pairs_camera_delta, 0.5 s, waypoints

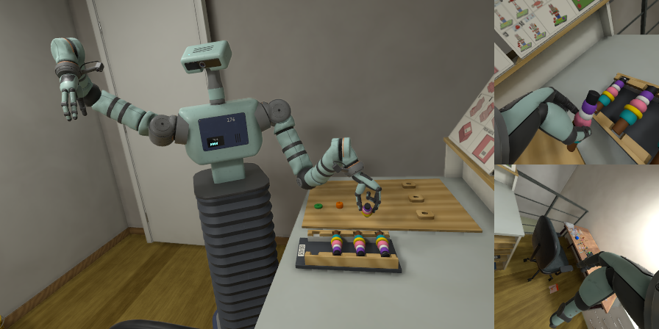R -472 -141 860, 13 95 28, 19 26 -95, 81, tips 13 -10 103, 18 89 104, 3 90 105. L 377 138 959, -6 99 12, -91 -10 41, 14, tips 13 -21 104, 12 -56 105, 6 -38 53. Base. Camera 565, -13 -95 -29

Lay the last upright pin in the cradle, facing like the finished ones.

R: position x=-1 y=+0 z=-1 | L: position x=-149 y=+50 z=-40 rotation rx=+27.8 ry=-5.0 rz=-16.3 grip=-14 thumb thumb_x=+2 thumb_y=-22 thumb_z=-7 index index_x=+4 index_y=+22 index_z=-8 middle middle_x=+0 middle_y=+0 middle_z=+0 | base forward=+0 left=+0 turn_left=+0.0
